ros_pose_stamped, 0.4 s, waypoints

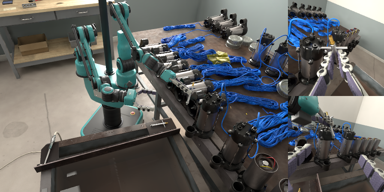R 387 524 276, -25 97 -5, 97 25 0, 116. L 298 675 325, 26 92 -29, 87 -9 49, 11. Camera 1182 759 1031, -70 -27 -66, -37 93 2
right_pose: {position: {x: 0.3872, y: 0.5239, z: 0.2760}, orientation: {x: -0.444, y: -0.573, z: -0.419, w: 0.547}}
right_gripper: {position: 0.1160}
left_pose: {position: {x: 0.2982, y: 0.6755, z: 0.3248}, orientation: {x: -0.489, y: -0.637, z: -0.555, w: 0.218}}
left_gripper: {position: 0.0106}

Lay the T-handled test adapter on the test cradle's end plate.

right_pose: {position: {x: 0.4485, y: 0.3964, z: 0.2907}, orientation: {x: -0.443, y: -0.574, z: -0.418, w: 0.547}}
right_gripper: {position: 0.1154}
left_pose: {position: {x: 0.3030, y: 0.6387, z: 0.2585}, orientation: {x: -0.522, y: -0.749, z: -0.396, w: 0.100}}
left_gripper: {position: 0.0005}
